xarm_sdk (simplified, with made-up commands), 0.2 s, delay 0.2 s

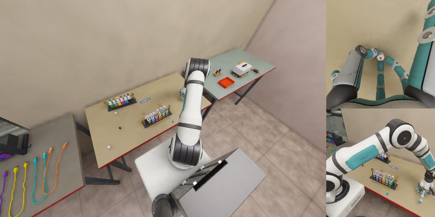R 506 -427 25, 0 0 -100, 32 95 0, 24, tips 0 -19 147, 113 -37 129, 12 16 147, -12 17 147, -113 -37 129. Base. Camera 4 145 861, 49 -31 -82, -53 -85 0
arm.set_servo_cartesian([505.8, -427.2, 24.7, -179.9, -0.1, 161.4])
arm.set_gripper_position(128)
arm.move_thumb(0.0, -19.0, 146.7)
arm.move_index(112.6, -37.0, 129.2)
arm.move_middle(11.8, 16.5, 146.7)
arm.move_ring(-12.0, 16.7, 146.6)
arm.move_little(-112.8, -36.7, 129.3)
base.move(0.0, 0.0, 0.0)

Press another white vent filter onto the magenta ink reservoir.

arm.set_servo_cartesian([505.4, -426.4, 22.0, -179.9, 0.0, 161.4])
arm.set_gripper_position(2)
arm.move_thumb(0.0, -11.0, 146.8)
arm.move_index(112.8, -36.6, 129.5)
arm.move_middle(7.2, 9.3, 146.9)
arm.move_ring(-7.4, 10.5, 146.8)
arm.move_little(-112.8, -36.8, 129.4)
base.move(0.0, 0.1, 0.0)
